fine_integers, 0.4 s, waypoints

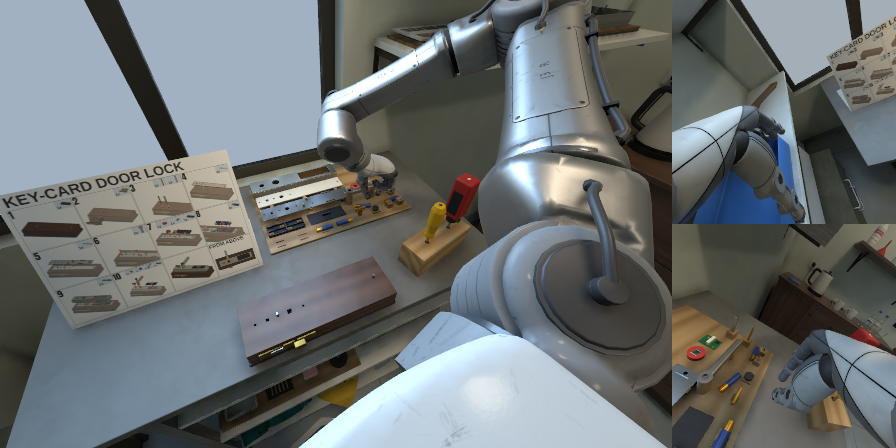R 482 -475 130, 7 -7 -99, -30 -95 5, 4, tips 16 36 134, 17 65 135, 7 47 80, -11 43 72. L 405 513 387, 0 0 -100, -100 0 0, 104, tips 9 10 133, 25 -112 135, 7 -113 135, -11 -113 131. Base. Head -39 46. Camera 116 -50 581, 54 -44 -72, -63 -78 0
48243,-47489,13032,30400,-4648,1185,391,1618,3619,13418,1684,6538,13537,683,4723,7976,-1053,4338,7160,40500,51319,38671,22194,-22199,12,10370,877,992,13309,2490,-11245,13485,651,-11258,13531,-1137,-11328,13128,0,0,0,-6784,7996

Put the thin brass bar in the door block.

54134,-62558,12428,30253,-4647,-111,549,1571,3540,13437,1595,6656,13593,675,4711,7977,-1052,4338,7210,40525,51297,38671,22204,-22206,-1,10370,877,992,13309,2490,-11245,13485,651,-11258,13531,-1137,-11328,13128,1,-10,-2,-6776,7995
